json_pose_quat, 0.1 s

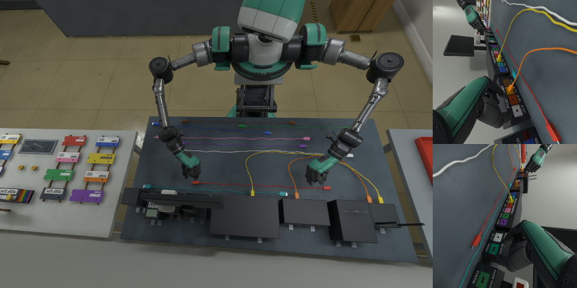R 667 -320 95, 69 -11 -72, 16 99 0, 14, tips 15 26 124, 15 67 125, 6 43 74, -10 41 66, -21 39 60. L 664 221 96, 67 11 -73, -15 99 1, 15, tips 15 -26 124, 15 -68 125, 6 -43 74, -10 -40 66, -21 -39 60. Base. Camera 879 -118 939, -41 -11 -91, -7 99 -8
{"right": {"position": [0.667, -0.320, 0.095], "rotation": [0.375, 0.072, 0.924, -0.031], "gripper": 0.014, "thumb": [0.015, 0.026, 0.124], "index": [0.015, 0.067, 0.125], "middle": [0.006, 0.043, 0.074], "ring": [-0.010, 0.041, 0.066], "little": [-0.021, 0.039, 0.060]}, "left": {"position": [0.664, 0.221, 0.096], "rotation": [0.365, -0.069, 0.928, 0.034], "gripper": 0.015, "thumb": [0.015, -0.026, 0.124], "index": [0.015, -0.068, 0.125], "middle": [0.006, -0.043, 0.074], "ring": [-0.010, -0.040, 0.066], "little": [-0.021, -0.039, 0.060]}, "base": [0.000, 0.000, 0.000]}

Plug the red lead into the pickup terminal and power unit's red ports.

{"right": {"position": [0.667, -0.319, 0.092], "rotation": [0.371, 0.146, 0.915, -0.061], "thumb": [0.015, 0.027, 0.124], "ring": [-0.009, 0.040, 0.065], "little": [-0.022, 0.039, 0.059]}, "left": {"position": [0.662, 0.228, 0.093], "rotation": [0.365, -0.148, 0.917, 0.067], "thumb": [0.015, -0.026, 0.125], "middle": [0.006, -0.043, 0.075], "ring": [-0.010, -0.040, 0.065]}}
